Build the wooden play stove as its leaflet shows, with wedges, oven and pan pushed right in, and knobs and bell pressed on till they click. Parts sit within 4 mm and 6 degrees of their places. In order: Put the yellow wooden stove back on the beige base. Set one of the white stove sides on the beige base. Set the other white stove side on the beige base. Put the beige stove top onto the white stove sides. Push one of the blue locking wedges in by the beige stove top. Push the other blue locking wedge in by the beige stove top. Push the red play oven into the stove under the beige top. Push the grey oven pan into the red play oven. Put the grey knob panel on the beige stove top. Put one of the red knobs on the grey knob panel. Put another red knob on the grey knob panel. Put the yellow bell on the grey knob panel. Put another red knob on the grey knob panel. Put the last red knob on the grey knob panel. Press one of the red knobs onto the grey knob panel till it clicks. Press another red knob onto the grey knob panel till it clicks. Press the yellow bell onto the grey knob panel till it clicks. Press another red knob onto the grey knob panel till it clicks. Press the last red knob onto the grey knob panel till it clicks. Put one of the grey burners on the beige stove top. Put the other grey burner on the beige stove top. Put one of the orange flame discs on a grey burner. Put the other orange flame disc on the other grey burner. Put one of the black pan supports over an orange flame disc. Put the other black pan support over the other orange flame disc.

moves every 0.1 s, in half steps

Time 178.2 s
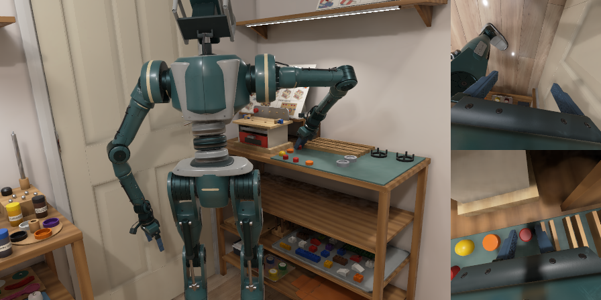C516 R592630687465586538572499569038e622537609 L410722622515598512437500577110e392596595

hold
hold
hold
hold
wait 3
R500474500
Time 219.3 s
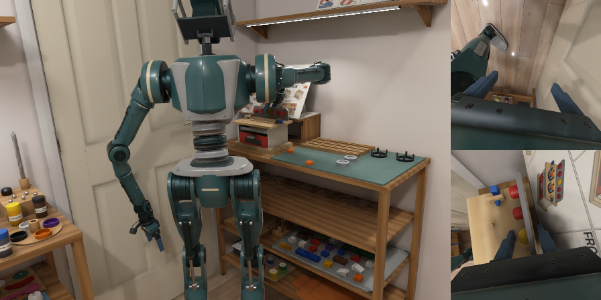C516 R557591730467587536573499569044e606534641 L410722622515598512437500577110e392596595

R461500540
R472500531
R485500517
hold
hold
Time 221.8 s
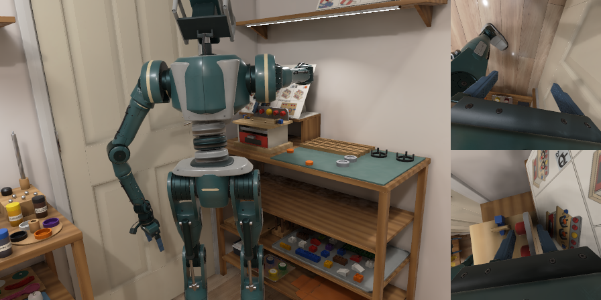C516 R545591743468587536573498569044e591535654 L410722622515598512437500577110e392596595

hold
hold
R500500500501500502500
hold
R500500500500500500460
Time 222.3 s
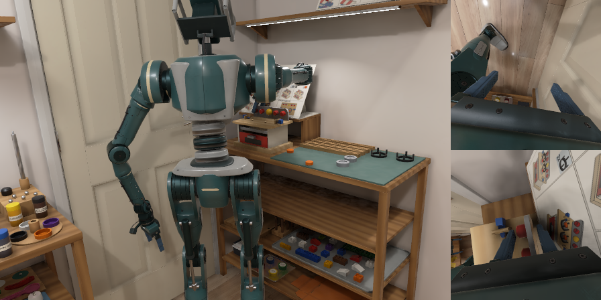C516 R544591744467587537573499569044e590535654 L410722622515598512437500577110e392596595

R501500502500500500460
R499500503500500500460
hold
hold
hold
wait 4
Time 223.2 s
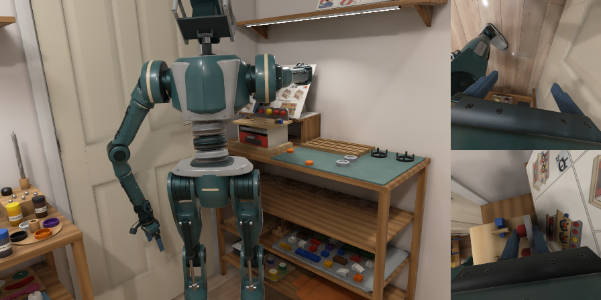C516 R545591744467587537573498569027e590535654 L410722622515598512437500577110e392596595

R497500499500500500513
Re499492503
hold
hold
hold
hold
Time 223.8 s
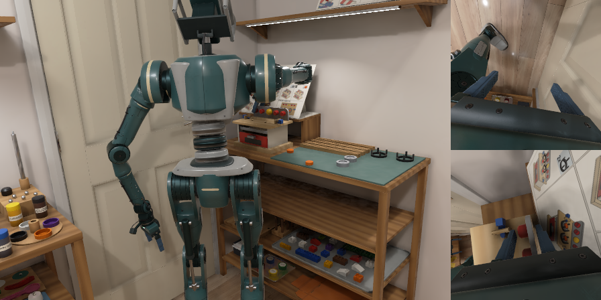C516 R544591744467587537573498569040e590534655 L410722622515598512437500577110e392596595

R510480492
R516460482
R526446474500502500500
R534446466497504499500
R551452450494508500500
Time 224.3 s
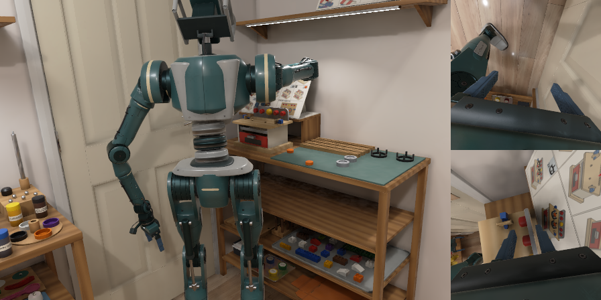C516 R550581739468587537574498567040e596529650 L410722622515598512437500577110e392596595

R567462433489514500500
R581474420487520501500
R587488413487524499500
R589500413487526499500
R591506412484526498500
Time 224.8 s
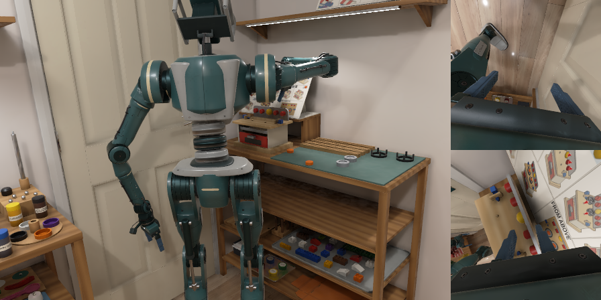C516 R570575718475591534585505552040e613526630 L410722622515598512437500577110e392596595

R590514410484524498500
R588518411487522499500
R588524411488522498500
R586530410488520498500
R584536410490516496500
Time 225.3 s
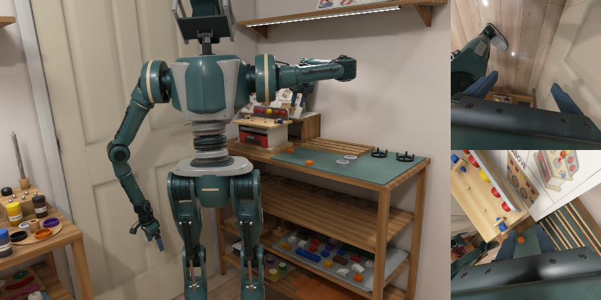C516 R594580694482594528594508532040e623529606 L410722622515598512437500577110e392596595

R583540413490514496500
R581546414490514498500
R576550414492512497500
R574552413491512495500
R569552412490512496500e492510430
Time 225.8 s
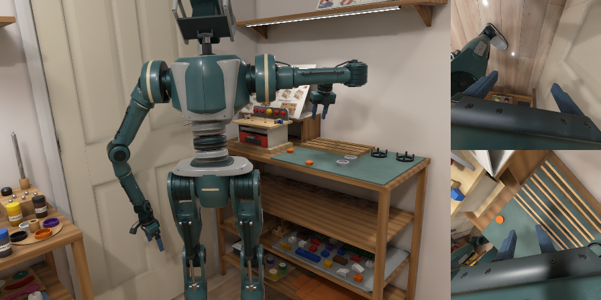C516 R615592670488597522598507520040e625532583 L410722622515598512437500577110e392596595

R570554410487514495500e488510436
R568556409487514495500e486510441
R563560406484514494500
R558562406484516492500
R554564408483516490500
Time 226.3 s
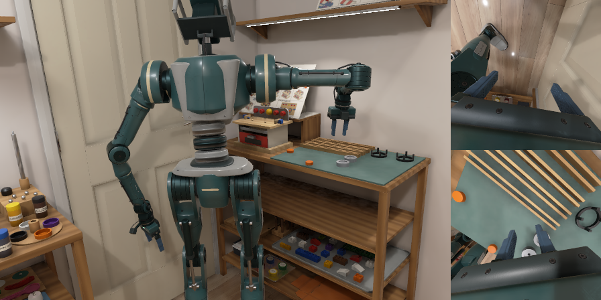C516 R632608644496599510600504506040e622533568 L410722622515598512437500577110e391597595

R549564414483514490500
R535560438488510492500
R519550464493506494500e498504501
R509530485
hold
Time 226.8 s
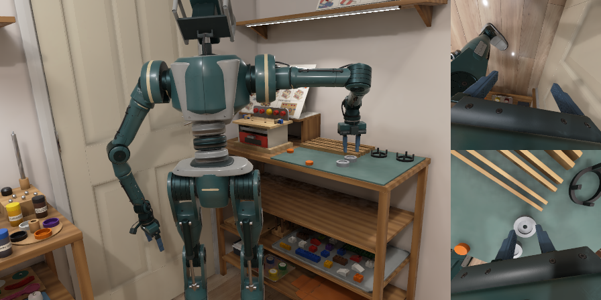C516 R640621630502600500600498498040e621533565 L410722622515598512437500577110e392597595

R500500500
hold
R497502499500500500526
R497518497499500503500
R493536494497500503500
R497542497
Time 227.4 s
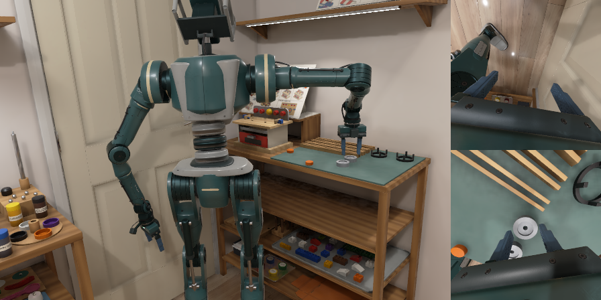C516 R639625629501600499600499498059e621533567 L410722622515598512437500577110e392597595

R500536500498500501500
R500522500
hold
hold
hold
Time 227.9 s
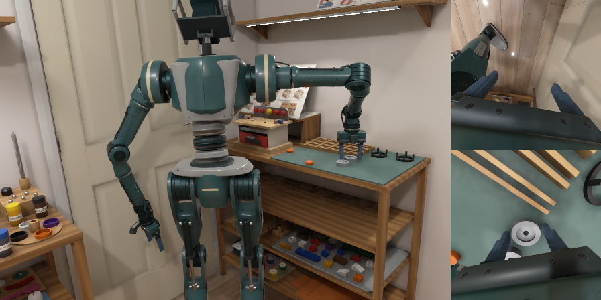C516 R639630629501600499600499498066e622533570 L410722622515598512437500577110e392597595

R500500500500500500460
R500500500500500500460
R500500500500500500460
R500500500500500500460
R500500500500500500490
R500500500500500500490
R500500500500500500490
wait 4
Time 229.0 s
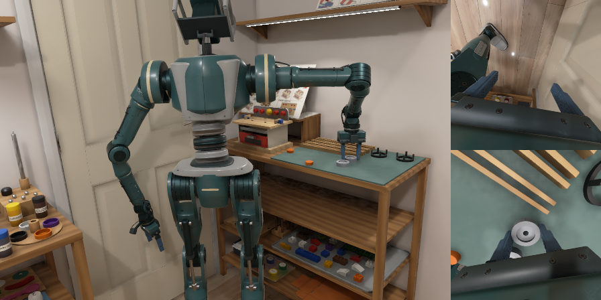C516 R639630629501600499600499498053e622533570 L410722622515598512437500577110e392597595

R495476504500498500500
R488452512501494502500
R468436533502484504500
R447432555502474506500
R433430572500468506500
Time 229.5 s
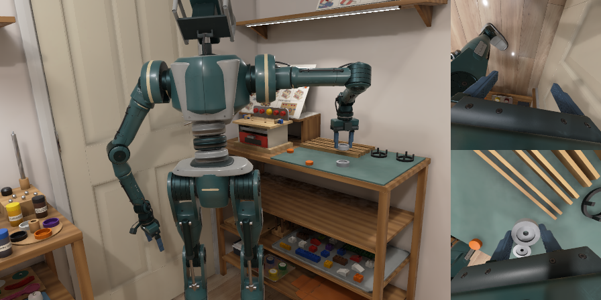C516 R631616638498600500599502512053e622532569 L410722622515598512437500577110e392597595

R428434576500466506500
R426436577502468506500
R422436578505468507500
R420438579502472506500
R419440580502478506500
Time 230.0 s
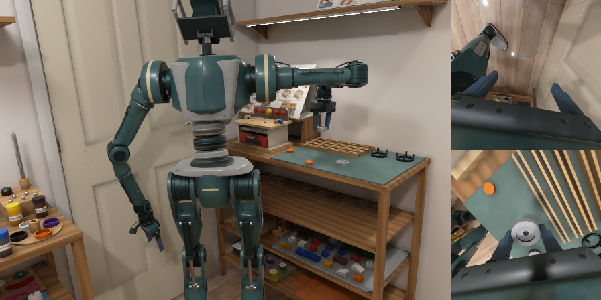C516 R611599659493600501592506539053e625532583 L410722622515598512437500577110e392597595

R417444581502484504500
R414448580501488502500e496486593
R412456578502490499500e488478601 Le500500500
R405466579501488497500
R401478574500486496500
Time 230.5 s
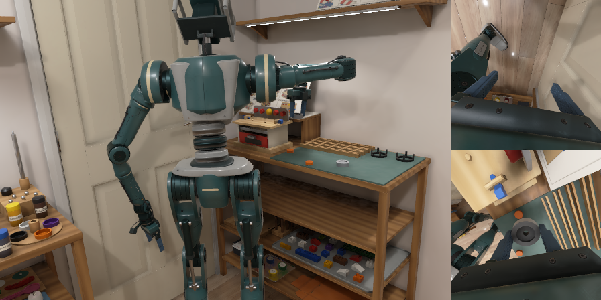C516 R589588679493600501587506549053e622528609 L410722622515598512437500577110e392597595

R397488569500484496500
R394498568500482494500
R397506565500480494500
R397512561500478494500e433494598
R406518555500480494500e430494586
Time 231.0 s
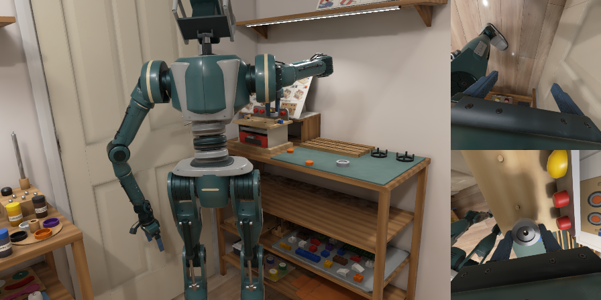C516 R559588698499600499576501565053e608526638 L410722622515598512437500577110e392596595

R434528539500486496500
R465534521
R490522508500498500500
R499508503
R500500500
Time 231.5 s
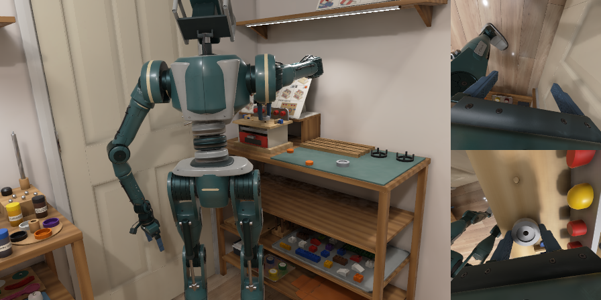C516 R552593703501600498573500569053e599527647 L410722622515598512437500577110e392596595

hold
R502500499
R505504502
R506508504503500501500
R504510505
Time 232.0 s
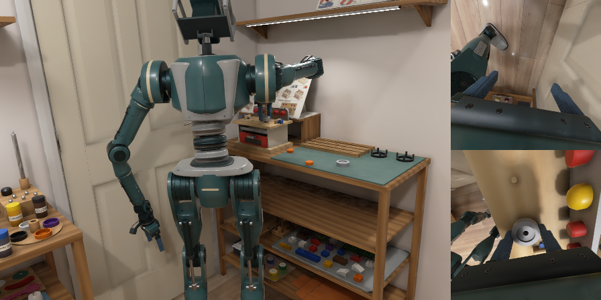C516 R553594703501600499573500568053e599527647 L410722622515598512437500577110e392596595

R503510501
R501510502
R500510500
R500510500
R499510498
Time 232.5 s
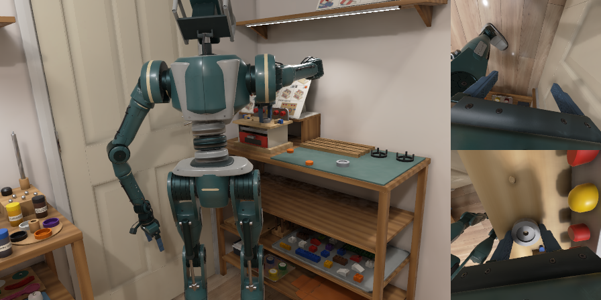C516 R553597704501600500573500569053e600529647 L410722622515598512437500577110e392596595

R499508498
hold
hold
R500502500500500500510
R500500500500500500509
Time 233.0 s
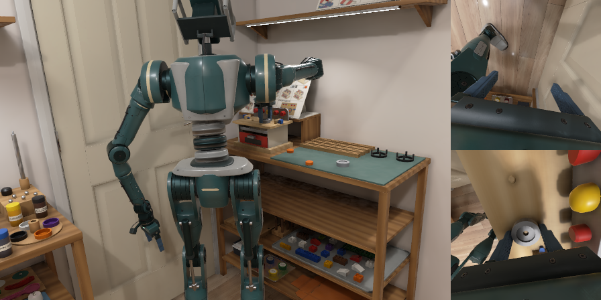C516 R553598703502600500573499569060e599529647 L410722622515598512437500577110e392596595

hold
hold
hold
hold
hold
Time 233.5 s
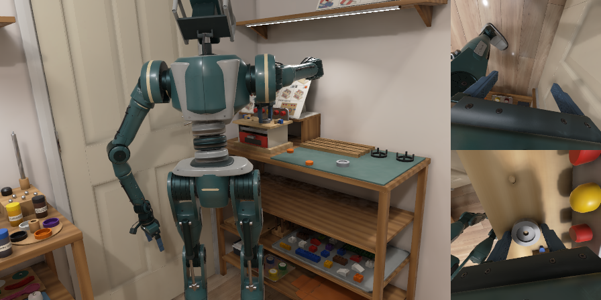C516 R553597704501600500573499569062e599529647 L410722622515598512437500577110e392596595

R500478500500500500504
R502458495500502500500
R517458478500510500500
R535472455498518501500
R555484434497526503500
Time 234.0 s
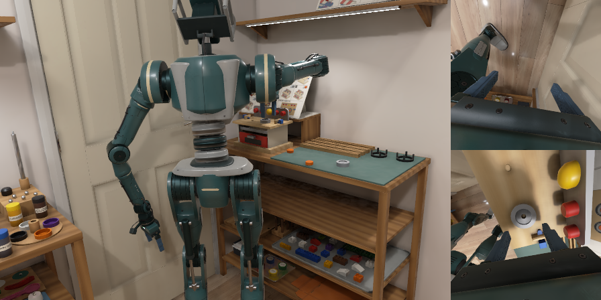C516 R558589697501600499579500561066e604526642 L410722622515598512437500577110e392596595

R564496419497532503500
R569502410497536503500
R570506410497536503500
R571510411496536502500
R572514409496536502500
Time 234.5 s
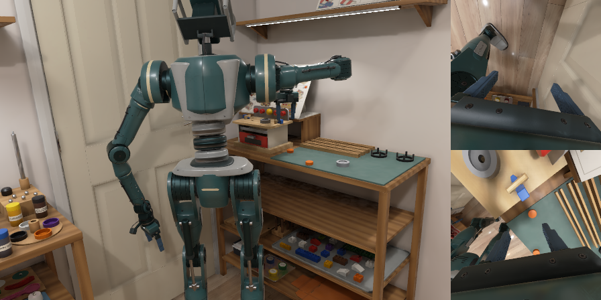C516 R577590673497600498595503532066e620528616 L410722622515598512437500577110e392596595

R573514411496534502500
R575516414496532502500
R575522416496528500500
R576528418497526499500
R577534420499524498500
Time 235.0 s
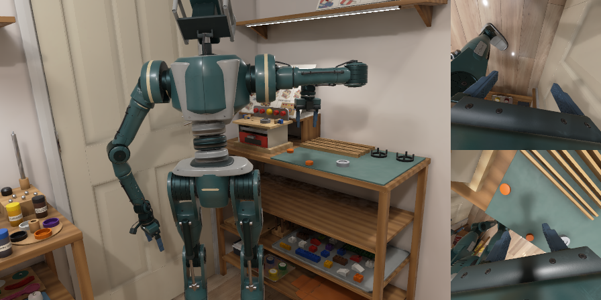C516 R595595652495600497600505507066e625532584 L410722622515598512437500577110e392596595

R575540421498522496500e482514395
R571542422500522496500e477516403
R571544422500522496500e472510408
R571548420500522496500e468502414
R570548423502522495500e466500425
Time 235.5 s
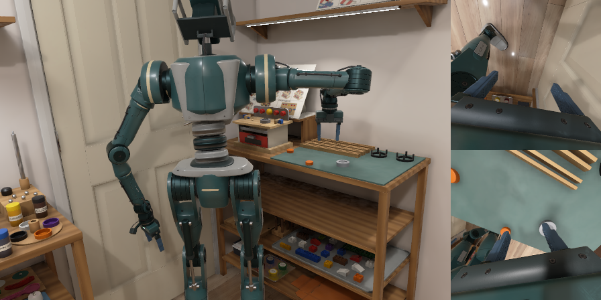C516 R614607630498600498599502486066e618535558 L410722622515598512437500577110e391597595

R566552425502520495500e467500438
R560552431501518497500e474500453
R543550454501512497500e485500476
R524544475501508497500e495502493
R509526490
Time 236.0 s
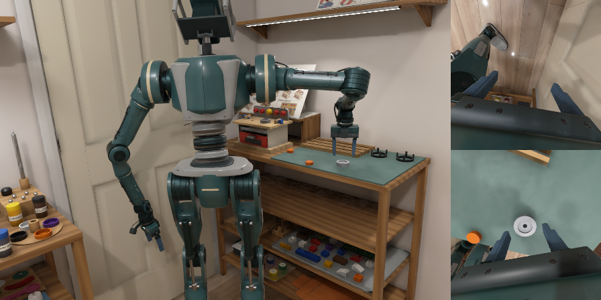C516 R627621615501600500596499472066e613535548 L410722622515598512437500577110e391597595

hold
R500500500
hold
R500502500
R496518502
R494536500498500501500
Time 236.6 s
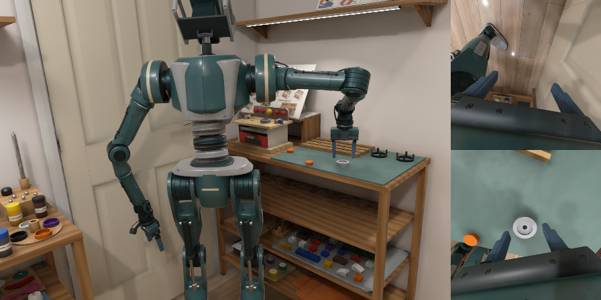C516 R627624615501600500596499472066e613535549 L410722622515598512437500577110e392596595

R496542500
R497538499
R499522498
hold
R500500500
hold
R500500500500500500460
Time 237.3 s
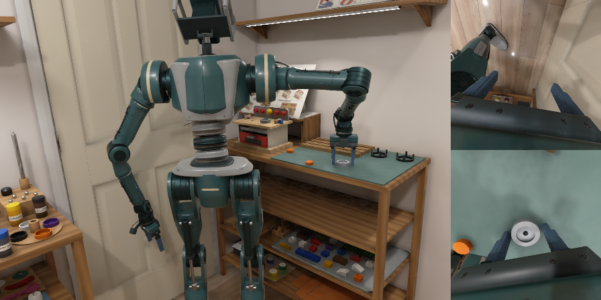C516 R626630614501600499596499472066e615535553 L410722622515598512437500577110e392596595

R500500500500500500460
R500500500500500500460
R500500500500500500460
R500500500500500500490
R500500500500500500490
R500500500500500500490
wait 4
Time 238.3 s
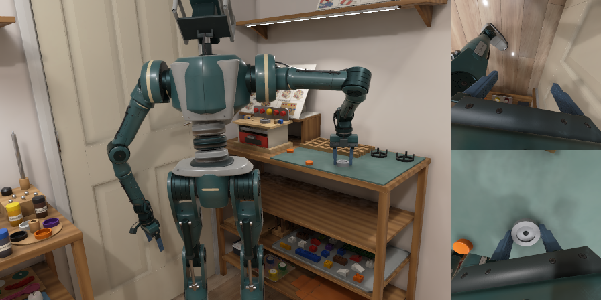C516 R626630614501600499596499472053e616535553 L410722622515598512437500577110e392596595

R497476503e493506488
R491450510499496498500
R473436529497490497500
R452436551494482496500
R438440569492478497500
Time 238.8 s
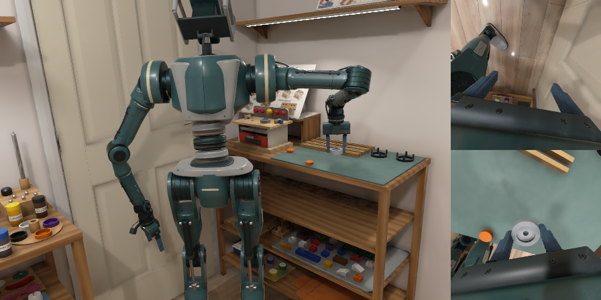C516 R619616623503600497598496482053e616534553 L410722622515598512437500577110e392597595

R430444577492476497500
R426446583492476497500
R426450583492478497500
R429450584493480499500
R431450588495484498500
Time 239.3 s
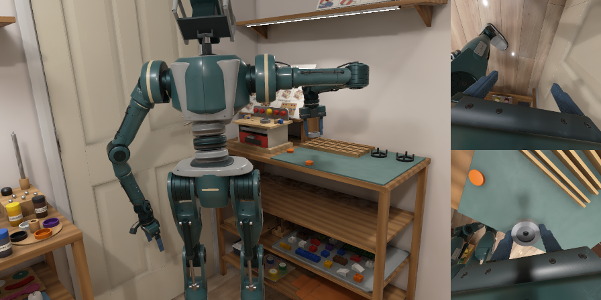C516 R600602645507599491600493502053e624533580 L410722622515598512437500577110e392597595

R433450589497488499500
R432448591498490501500
R434448591498492501500e481472619
R433450593498492501500
R431456594501494502500
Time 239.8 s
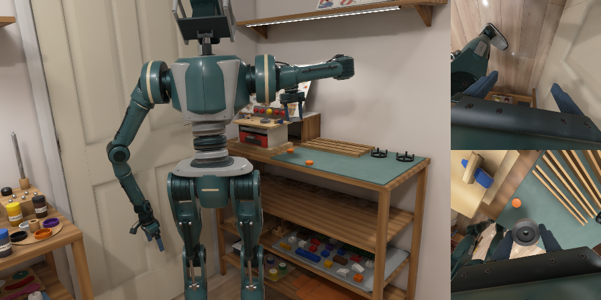C516 R582589670508599489599493511053e621527612 L410722622515598512437500577110e391597595

R427466594501494502500
R425474595503494503500
R420482594504494505500
R415492592504492505500
R414504590507492506500
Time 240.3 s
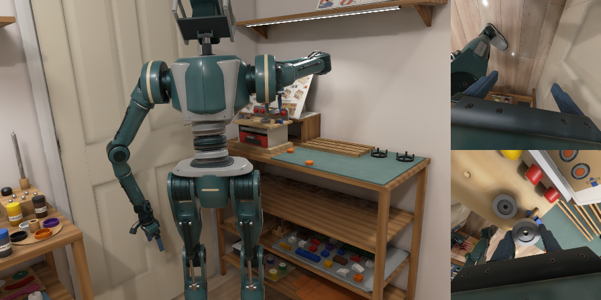C516 R563583693506599491599495516053e606523640 L410722622515598512437500577110e391597595

R414514588507492506500e425502575
R414520588507492506500e417508572
R414526584507492506500e414514564
R423530576507494506500
R448532552506496504500
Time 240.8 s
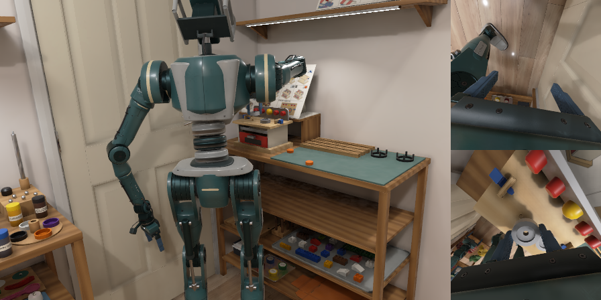C516 R539590718502600497597499523053e583526658 L410722622515598512437500577110e392597595

R473534529505498502500
R492524512
R500510504
hold
hold
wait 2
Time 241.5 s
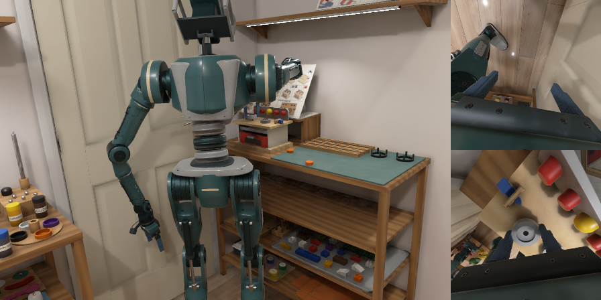C516 R537594720501600499597499523053e579529660 L410722622515598512437500577110e392597595

R503504503
R506508504
R506510504
R503510503
R503508501
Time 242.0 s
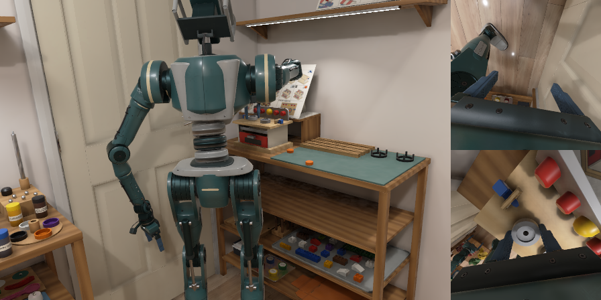C516 R538596721501600499597499523053e579530660 L410722622515598512437500577110e392597595

R500508500
R500508500
R500510500
R500508500
hold
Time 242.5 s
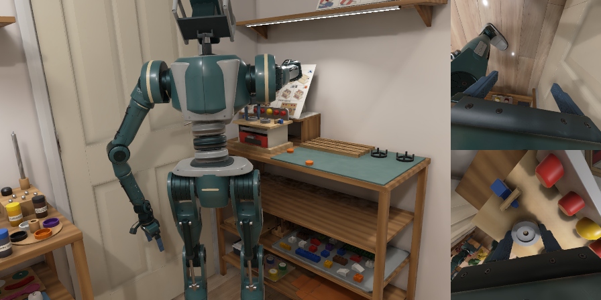C516 R538597721501600499597499523053e579531660 L410722622515598512437500577110e392596595

hold
R500502500500500500510
R500500500500500500509
hold
hold
hold
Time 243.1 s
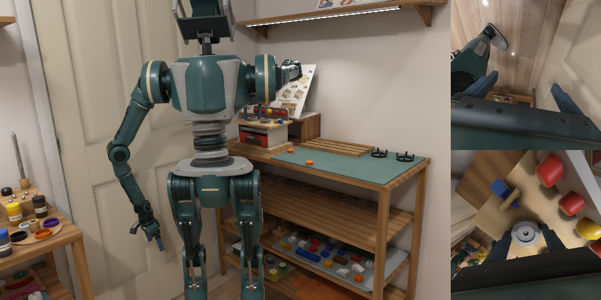C516 R538597721501600499597499523062e579531660 L410722622515598512437500577110e392597595

hold
R500478500500502500500
R502460495500504500500
R516460476502514499500
R532474456502526499500
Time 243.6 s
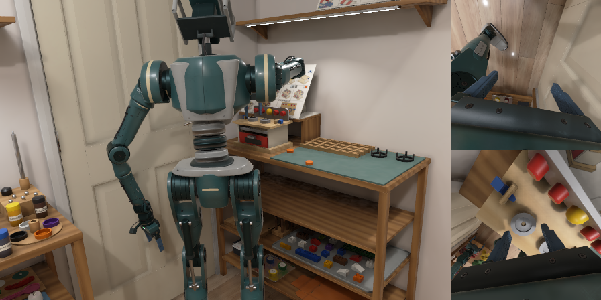C516 R540590717502600500599498516062e582527659 L410722622515598512437500577110e392597595

R552486437504540498500
R565494423503548497500
R574494417503546497500
R580492416502540499500
R586494420501534502500
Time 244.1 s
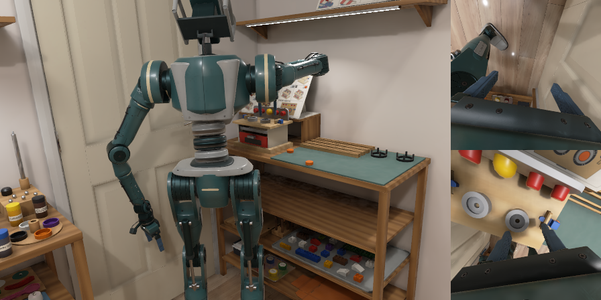C516 R558588697503600503597498477062e604525642 L410722622515598512437500577110e392597595

R588498422500530500500
R584514421498528501500e559504408
R577532424496528502500
R559558438497524503500
R543586452494520502500
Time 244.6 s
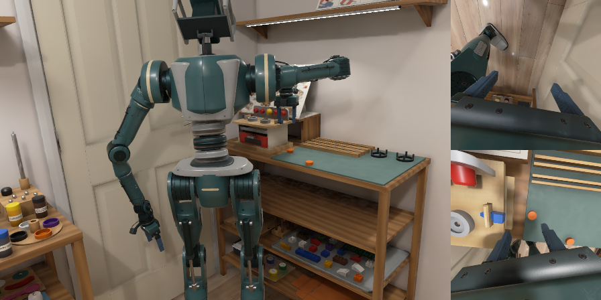C516 R577597677502600501588499453062e619528618 L410722622515598512437500577110e392596595

R526602469496514502500
R515606483498508501500
R507592491498504501500
R501568497
R500536500
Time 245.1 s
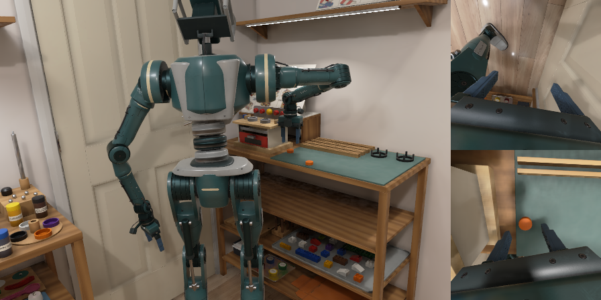C516 R580619674501600499586499449062e620535618 L410722622515598512437500577110e392596595

hold
hold
hold
R498518501502502499483
R496538500e495506513
R496544500
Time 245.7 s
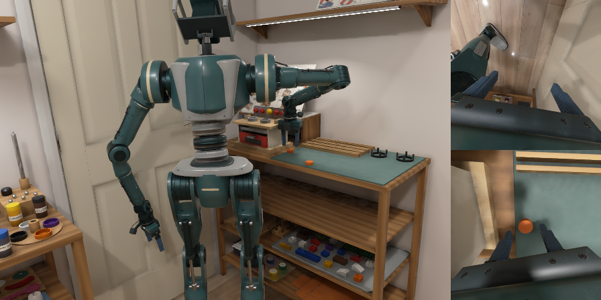C516 R580625673501600500585499448051e619537619 L410722622515598512437500577110e392596595

R498538501
R500524500
R500508500501500502500
hold
hold
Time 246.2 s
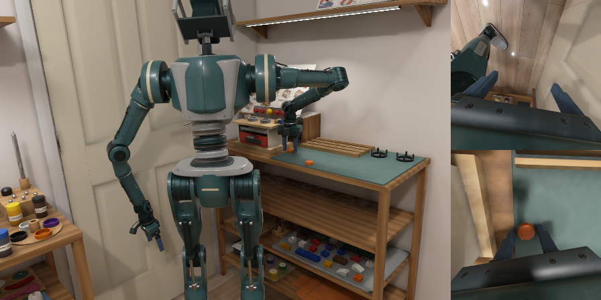C516 R580630673501600500585499448045e618538621 L410722622515598512437500577110e392596595

R500500500500500500460
R500500500500500500460
R500500500500500500460
R500500500500500500466
hold
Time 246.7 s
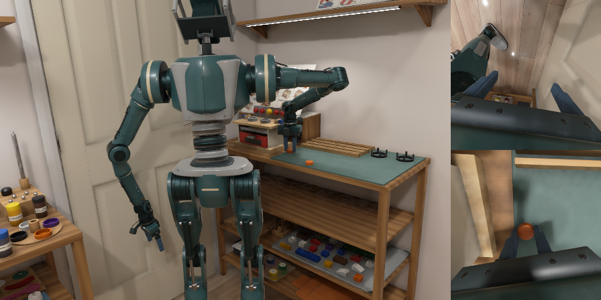C516 R580630673501600500585499448032e618538621 L410722622515598512437500577110e392596595

hold
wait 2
R500476500
R500448500
R498420501499498498500
R495404504498494496500
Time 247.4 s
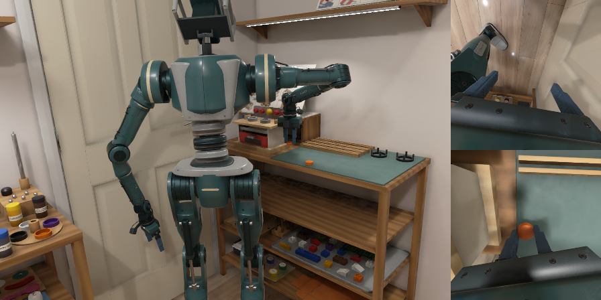C516 R579617674501600500586499449031e619535618 L410722622515598512437500577110e392596595

R490394513499490492500
R484394520497486488500e489462524
R474398522496480486500
R467412518495478489500
R457438520498482494500
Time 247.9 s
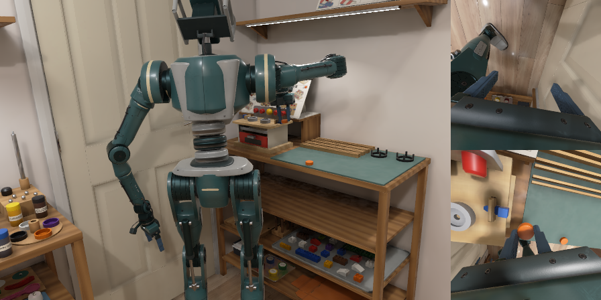C516 R573591679511599499592490463031e617526623 L410722622515598512437500577110e392597595

R449462532499486503500
R442480557499490507500
R436488581500494511500
R435494588503496512500e445492571
R443502581502496510500
